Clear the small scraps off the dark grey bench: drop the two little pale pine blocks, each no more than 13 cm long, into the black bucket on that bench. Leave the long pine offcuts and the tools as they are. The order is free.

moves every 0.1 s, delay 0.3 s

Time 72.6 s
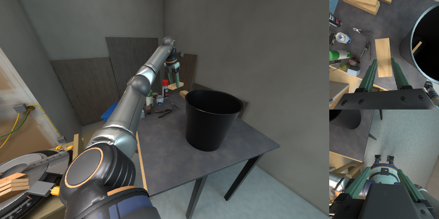C532 R548509264500600500553500415080e551484201 L519552414521596521571500430039e477532348

L543492469
L543506469
L542518470500500499500
L538529472
L534536475
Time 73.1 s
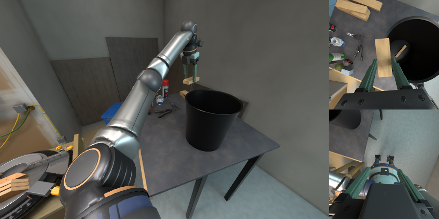C532 R548509264500600500553500415080e551484201 L540544398520596521571500430039e486529346

L529542479
L525546483
L518545487
L513541490
L509535492
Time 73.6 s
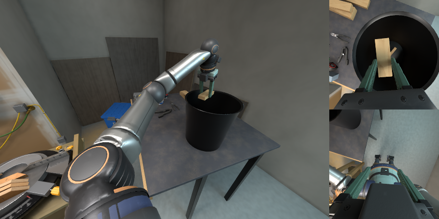C532 R548509264500600500553500415080e551484201 L558564385521596521571500430039e488543348

L507529494500501500500
L504521497
L502515498
L501507499
L500502500
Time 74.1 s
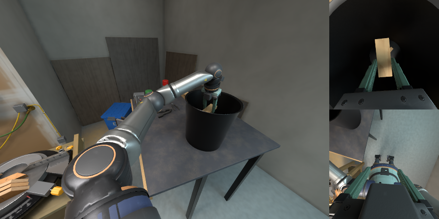C532 R548509264500600500553500415080e551484201 L563582381521596521571500429039e487551349

hold
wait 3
L500500500500500500516
hold
hold
hold
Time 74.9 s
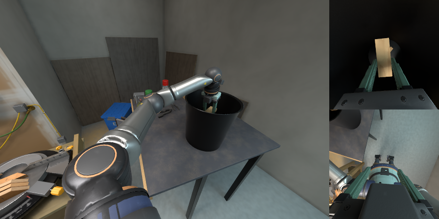C532 R548509264500600500553500415080e551484201 L563584381521596521571500429039e487552349

hold
hold
L499494499500500500525
L497483497
L495470494
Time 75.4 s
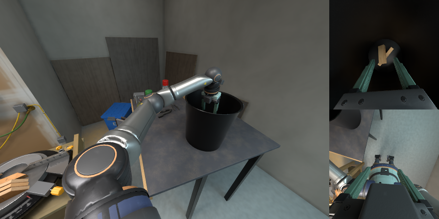C532 R548509264500600500553500415080e551484201 L563584381521596521571500429055e487552349

L493460492
L491452490
L490449490e502469497
L491451490e498464495
L492457491e498466494
